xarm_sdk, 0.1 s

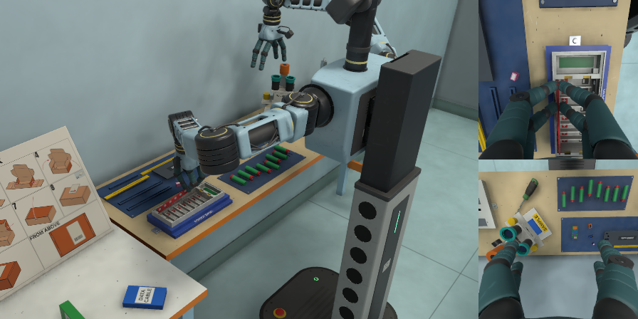R 456 -130 317, 0 0 -100, 0 100 0, 112, tips 19 -66 131, 19 66 131, -19 66 131, -19 -66 131. L 364 346 60, 0 -14 -99, -100 2 0, 0, tips 19 6 132, 19 -8 131, -19 -7 131, -19 7 131. Base. Camera -564 1216 901, 56 -66 -51, -75 -66 3
right.set_servo_cartesian([455.9, -130.4, 316.6, -179.9, -0.1, 180.0])
right.set_gripper_position(850)
right.move_thumb(18.6, -65.8, 131.2)
right.move_index(18.6, 65.7, 131.2)
right.move_middle(-18.6, 65.7, 131.2)
right.move_ring(-18.6, -65.7, 131.2)
left.set_servo_cartesian([363.8, 345.5, 59.7, -179.9, -8.0, -91.2])
left.set_gripper_position(0)
left.move_thumb(18.7, 6.2, 131.5)
left.move_index(18.6, -8.2, 131.5)
left.move_middle(-18.6, -7.1, 130.7)
left.move_ring(-18.6, 7.5, 130.6)
base.move(0.0, 0.0, 0.0)

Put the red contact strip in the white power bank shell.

right.set_servo_cartesian([456.1, -130.4, 316.5, -180.0, -0.1, 180.0])
left.set_servo_cartesian([364.7, 346.3, 56.9, -179.9, -8.0, -91.2])
left.move_thumb(18.7, -3.1, 127.6)
left.move_index(18.6, 6.8, 124.5)
left.move_middle(-18.6, 4.7, 125.0)
left.move_ring(-18.6, -4.0, 125.2)
base.move(0.0, 0.2, 0.0)
